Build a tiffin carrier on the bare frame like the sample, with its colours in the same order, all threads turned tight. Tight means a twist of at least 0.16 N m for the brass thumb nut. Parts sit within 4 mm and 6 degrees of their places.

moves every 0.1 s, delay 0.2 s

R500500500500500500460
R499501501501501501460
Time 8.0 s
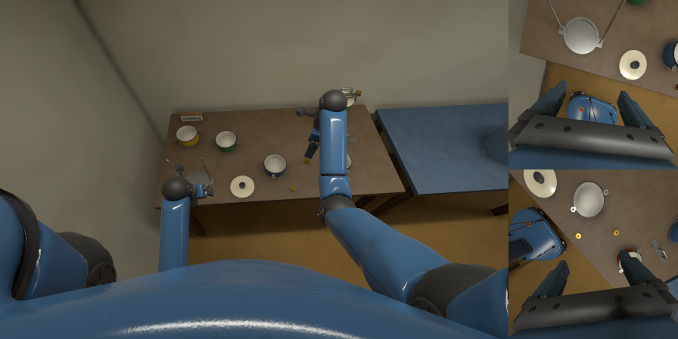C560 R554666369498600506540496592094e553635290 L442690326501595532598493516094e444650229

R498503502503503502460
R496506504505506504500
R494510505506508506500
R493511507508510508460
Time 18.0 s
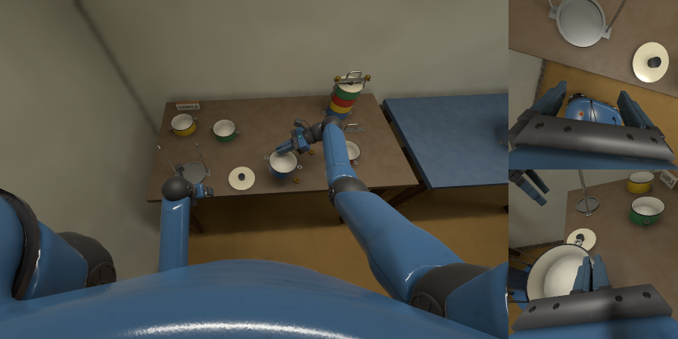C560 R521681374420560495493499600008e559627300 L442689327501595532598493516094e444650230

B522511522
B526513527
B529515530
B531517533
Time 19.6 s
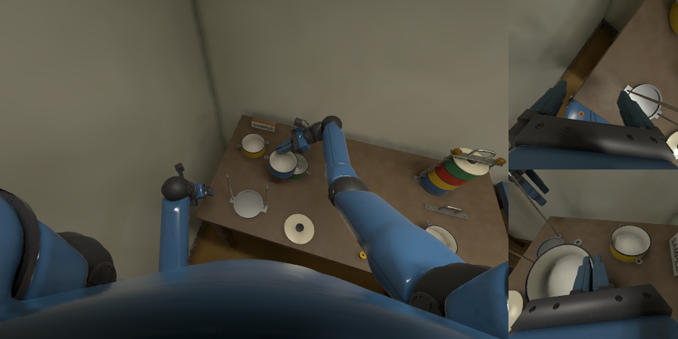C560 R522682374420560495493499600008e560626298 L442690326501595532598493516094e445650228

B507503507
hold
hold
hold
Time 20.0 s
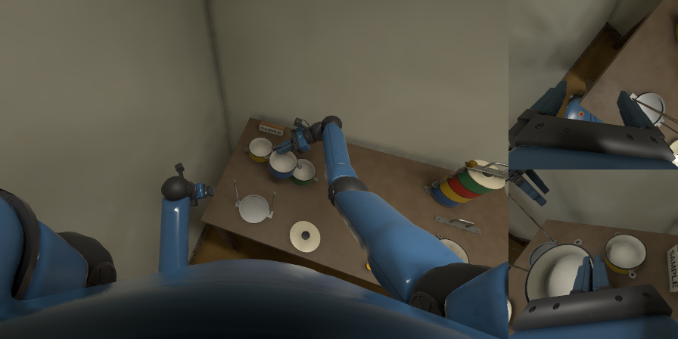C560 R521682374420560495493499600008e559626299 L442690326501595532598493516094e444650229

hold
hold
hold
R495493495
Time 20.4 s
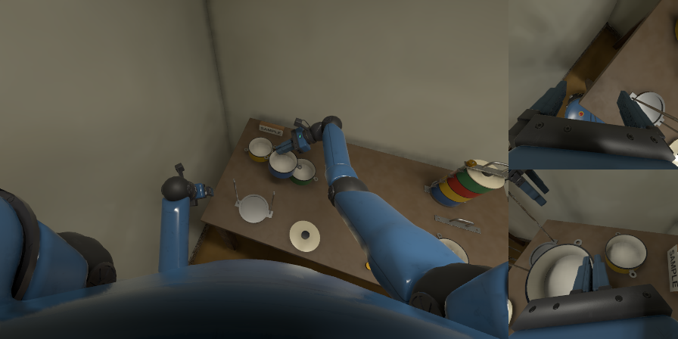C560 R521681374420560495493499600008e559627300 L442689327501595532598493516094e444650230

R489485489
R482476482
R476469476499499501500
R473465473
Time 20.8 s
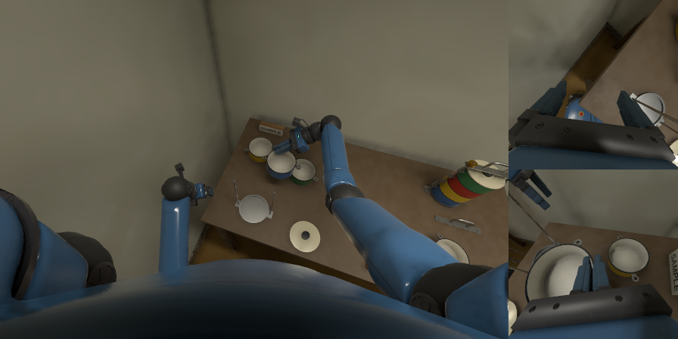C560 R518677371421560495493499600008e557630296 L442690326501595532598493516094e444650229

R472463473499500501500
R472463473
R473464471
R474465468
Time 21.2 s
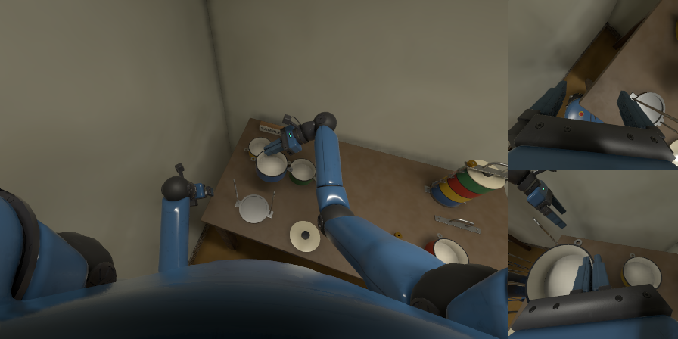C560 R506662359420560494493500600008e552639285 L442690326501595532598493516094e444650229

R475467466499500500500
R479474463500500500500
R483484464501499500500
R490500475
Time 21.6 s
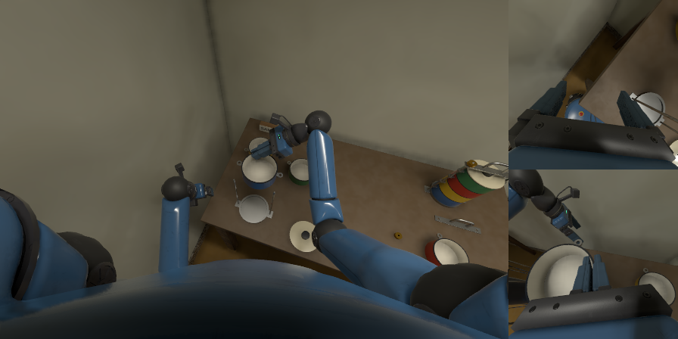C560 R495647345420560495493500600008e548643276 L442690326501595532598493516094e444650229

R496515488
R500522496
R500523500
R500518501500500500500
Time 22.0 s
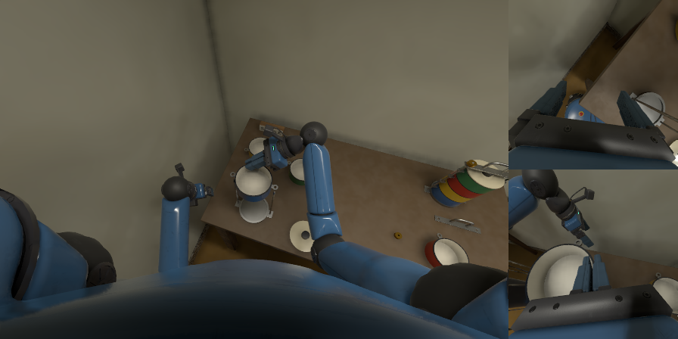C560 R491649335420560494492499600008e547647267 L442689327501595532598493516094e444650230

R500511500
R501507499
R500506500
R500504500500500500500
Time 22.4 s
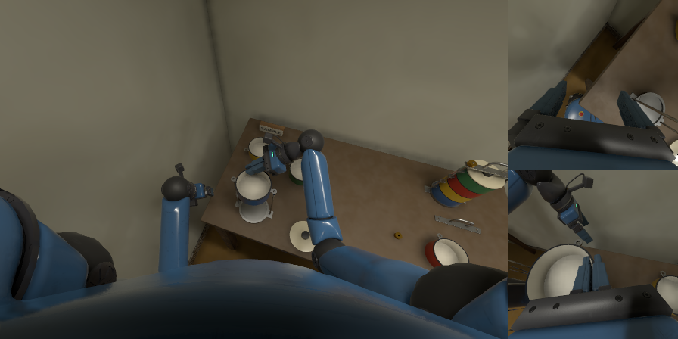C560 R491656335420560494492499600008e548648264 L442690326501595532598493516094e444650229

hold
hold
hold
hold
hold
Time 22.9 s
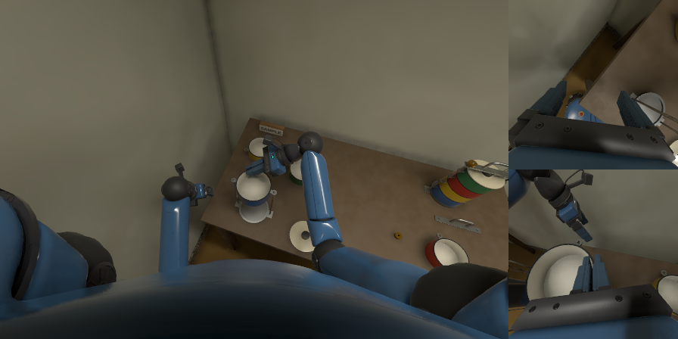C560 R491658335420560494492499600008e548648263 L442690326501595532598493516094e444650229

hold
R500499499
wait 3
R501504500
R501511500
R501521500
R501530500
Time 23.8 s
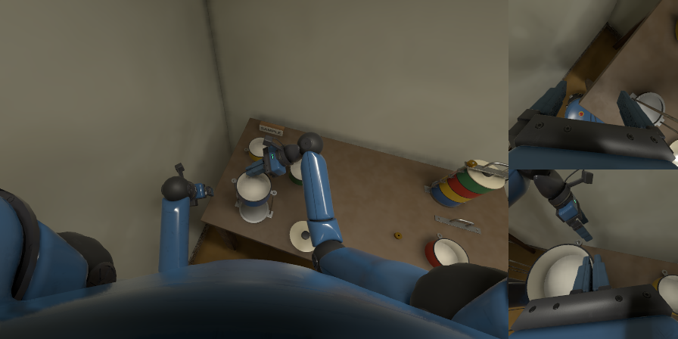C560 R491659335420560494492499600008e548648263 L442690326501595532598493516094e444650229

R500538500
R500545500
R500548499
R501547500
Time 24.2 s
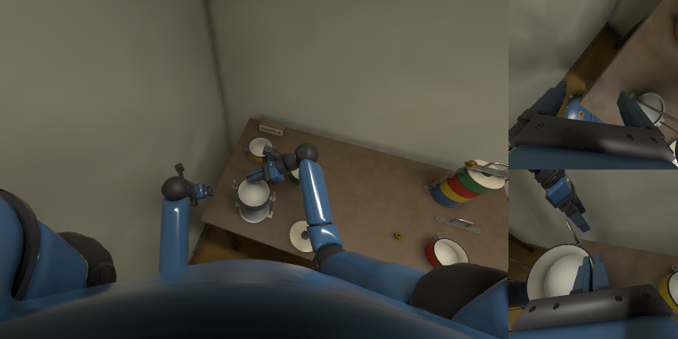C560 R491674335420560494492499600008e548649260 L442690326501595532598493516094e444650229

R501544500
R501539500
R500530500
R500520500
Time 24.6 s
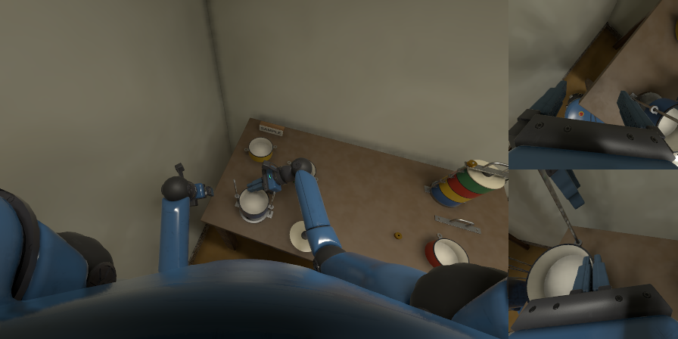C560 R491695335420560494492499600008e548649260 L442690326501595532598493516094e444650229

R500513500
R500509499
R500504499
hold
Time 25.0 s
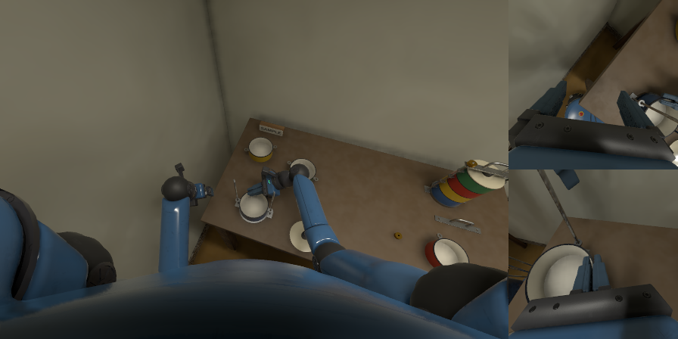C560 R491704335420560494492499600008e548648262 L442690326501595532598493516094e444650229

hold
R500500500500500500519
hold
hold
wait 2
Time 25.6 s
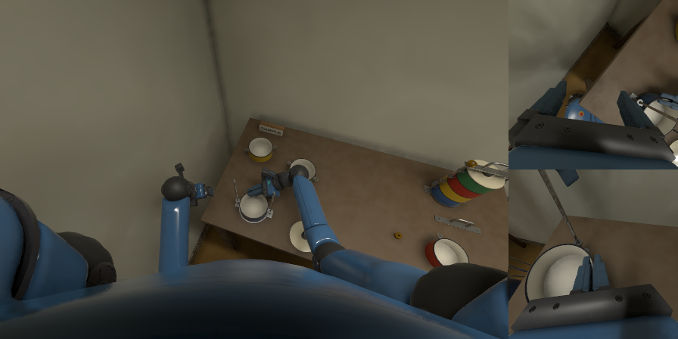C560 R491705335420560495492499600008e548648262 L442690326501595532598493516094e444650229

hold
R502495500 L501500500499498500460
R505486500 L502500501499496499460
R510478501501501499500 L503500503498492498460
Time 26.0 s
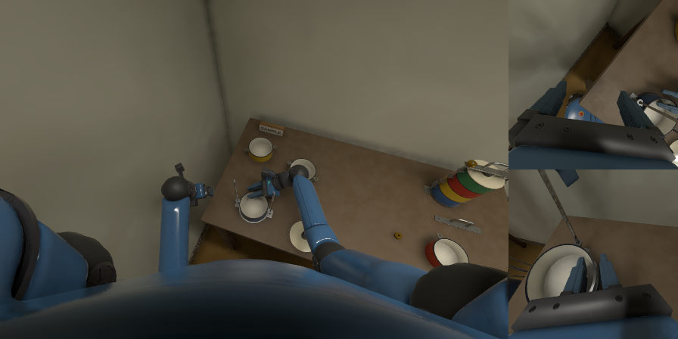C560 R491705335420560495492499600027e548648262 L442690326501595532598493516094e444650229

R515473501502502499500 L505501504496488497500
R522470501504504497500 L507501505495486496460
R532468503508507494500 L508501506494484495460
R538468503511509493500 L508500506494483495500
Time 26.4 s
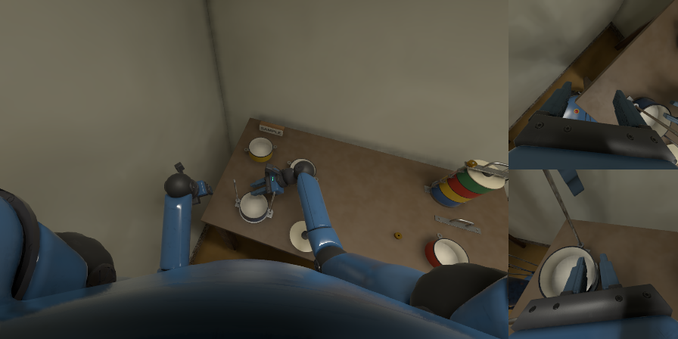C560 R496696336421561497494497600027e549649258 L444690328500596529596491528070e444651233

R541469503512510492500 L507500506495484496500
R542469504512511492500 L507501506495484496500
R542468504512511492500 L508501506494483496500
R543468504512511491500 L508500506494483496500
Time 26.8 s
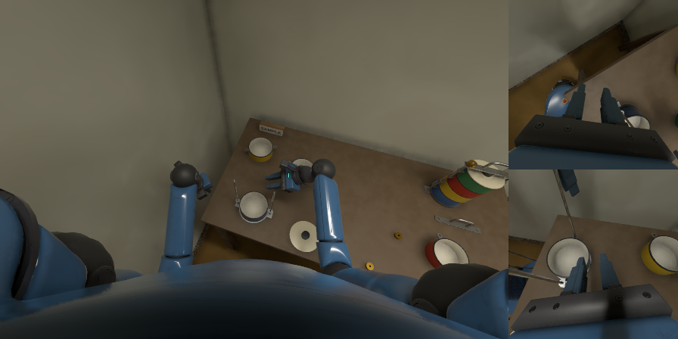C560 R512682337429568517506482598027e551651248 L447690330501598521585488552030e443651241

R543468504512510491500 L508500506495484496500
R543468504512510492500 L508501505495484496500
R543467503512511492500 L508500505494483496500
R542468503512511492500 L508500506494483496500
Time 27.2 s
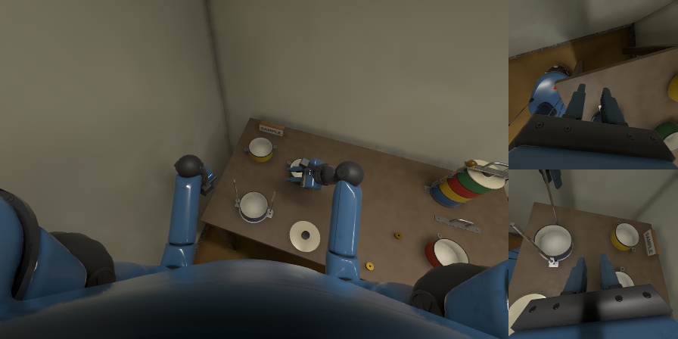C560 R531667338443571540518463591027e551652240 L451691333503599513568489573030e444652248

R539470503511510492500 L508500506494484496500
R532476503509508493500 L508500506495484496500
R523483503506505495500 L509500506495484496500
R514490502504503497500 L509500506494483496500
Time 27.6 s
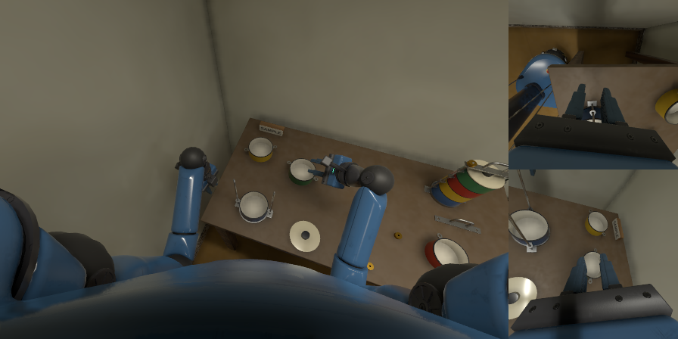C560 R549653339459568561527445579027e551652237 L454691336506600505546493588030e444651256

R505495501 L508500507494483496500
L507500507494484497500
L508500506494484497500
L509500506494484496500
